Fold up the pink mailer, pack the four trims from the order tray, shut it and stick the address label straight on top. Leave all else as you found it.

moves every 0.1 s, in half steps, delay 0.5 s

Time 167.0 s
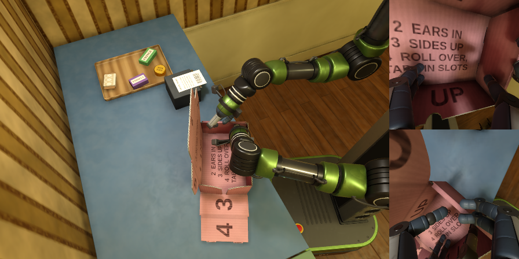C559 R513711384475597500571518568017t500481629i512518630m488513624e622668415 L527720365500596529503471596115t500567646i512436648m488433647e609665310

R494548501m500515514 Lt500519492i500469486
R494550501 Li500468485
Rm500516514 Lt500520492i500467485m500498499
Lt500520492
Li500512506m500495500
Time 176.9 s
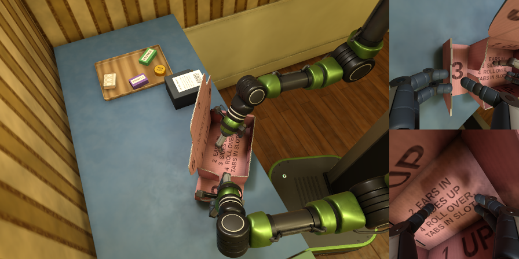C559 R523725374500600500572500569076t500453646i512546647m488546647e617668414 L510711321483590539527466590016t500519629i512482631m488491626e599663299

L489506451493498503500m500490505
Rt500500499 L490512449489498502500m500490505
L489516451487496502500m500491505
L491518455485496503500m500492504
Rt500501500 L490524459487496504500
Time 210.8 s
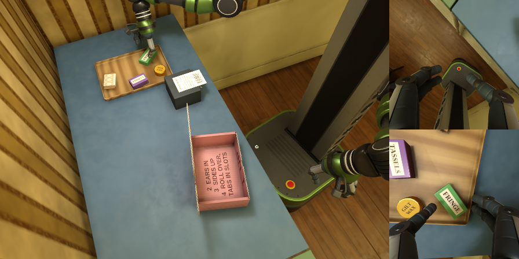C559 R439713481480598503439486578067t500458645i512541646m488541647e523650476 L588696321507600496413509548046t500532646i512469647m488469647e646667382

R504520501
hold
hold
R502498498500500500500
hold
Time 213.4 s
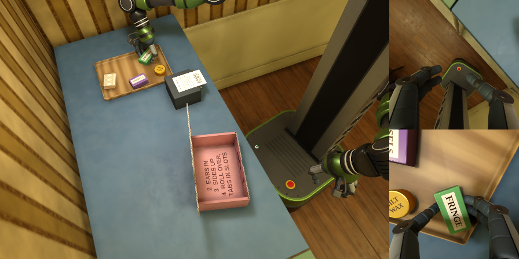C559 R438724481487599493425495565045t500466645i512525647m488531647e512641479 L588696321507600496413509548046t500532646i512469647m488469647e646667382

R505446497509538506500
R505440497509544508500
R505438497509544508500
R504442499509544506500
R505448497507540505500
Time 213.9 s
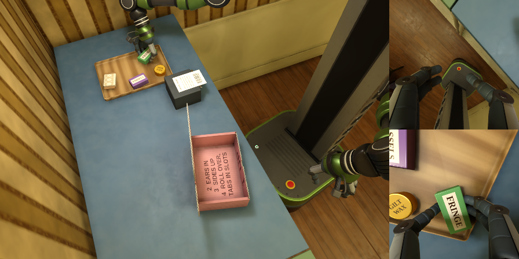C559 R438720481485599496432493573042t500468645i512525647m488529647e517645477 L588696321507600496413509548046t500532646i512469647m488469647e646667382

R503464496503526505500
R502480498502512502500
hold
hold
hold
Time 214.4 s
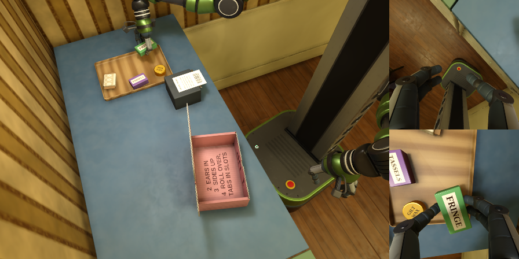C559 R438708481481598509459484590041t500468645i512524646m488529647e526653474 L588696321507600496413509548046t500532645i512469647m488469647e646667382

R524484474500504500500
R547470446498508500500
R569462420496512499500
R579464410496516499500
R585474403496516499500
R587486403496516499500
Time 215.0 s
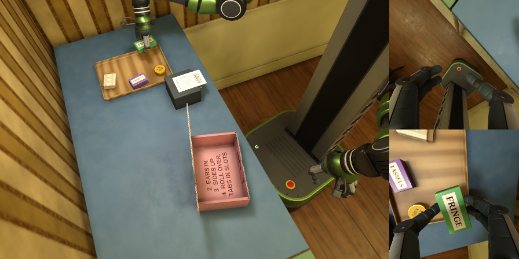C559 R439705481481598510465483592041t500468645i512524646m488529647e528654474 L588696321507600496413509548046t500532646i512469647m488469647e646667382

R587494401494516499500
R587498401494516499500
R587500401494516499500
R587500401496516499500
R587500401496518499500
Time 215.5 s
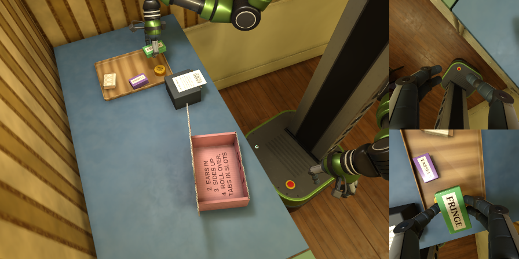C559 R454699463482598510474485595041t500468645i512524646m488529647e545662466 L588696321507600496413509548046t500532646i512469647m488469647e646667382

R587498401494518499500
R587500401494516501500
R587500401494516501500
R587500401494516499500
R587500401494516499500
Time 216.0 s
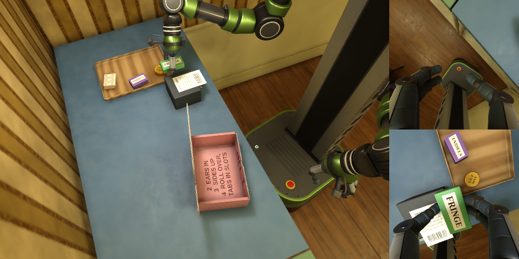C559 R473699441484598509486488598041t500468645i512524646m488529647e563667462 L588696321507600496413509548046t500532646i512469647m488469647e646667382

R585500401494516499500
R579500398494514499500
R568500391496512499500
R558500383496510499500
R543500378
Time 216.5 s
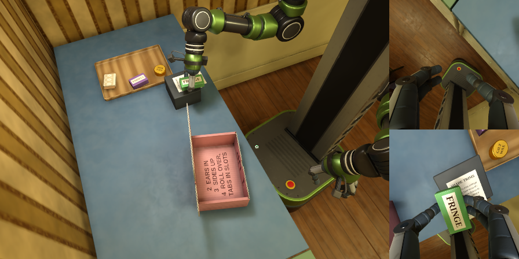C559 R492699418485599508499492600041t500468645i512524646m488529647e576668463 L588696321507600496413509548046t500532645i512469647m488469647e646667382

R529500373
R519500371
R516500371
R514500370
R513500372
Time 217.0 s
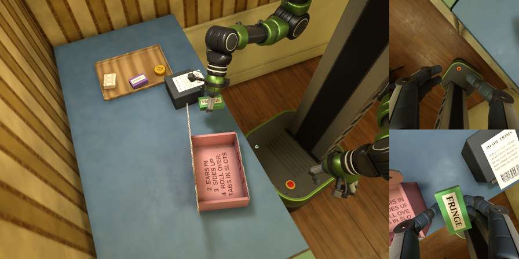C559 R507699394487599507509494599041t500468645i512524646m488529647e576668462 L588696321507600496413508548046t500532646i512469647m488469647e646667382

R513500372
R513502372
R512514380
R510532396
R505560432
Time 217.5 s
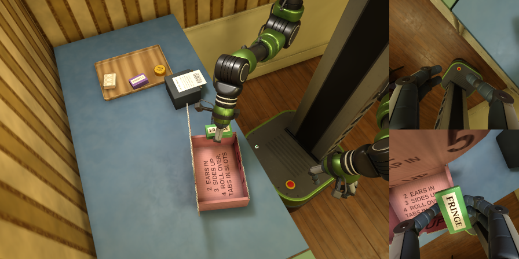C559 R511700365487599507510494599041t500468645i512524646m488529647e565666445 L588696321507600496413508548046t500532646i512469647m488469647e646667382

R502582468
R501590494
R501582504
R501564504
R501546504
